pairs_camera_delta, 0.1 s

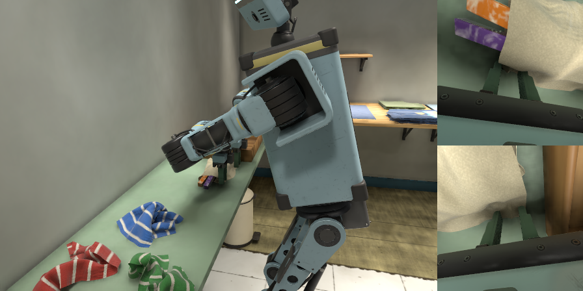R 84 81 1414, 2 95 32, 28 -31 91, 29. L 17 136 1252, 3 95 32, 29 -32 90, 28. Base. Camera 548, -3 -95 -32

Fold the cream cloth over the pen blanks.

R: position x=+0 y=+1 z=+1 rotation rx=-0.3 ry=+0.0 rz=+0.1 grip=-7 | L: position x=+0 y=+2 z=+1 rotation rx=-0.1 ry=+0.0 rz=+0.0 grip=-6 | base forward=+0 left=+0 turn_left=+0.0
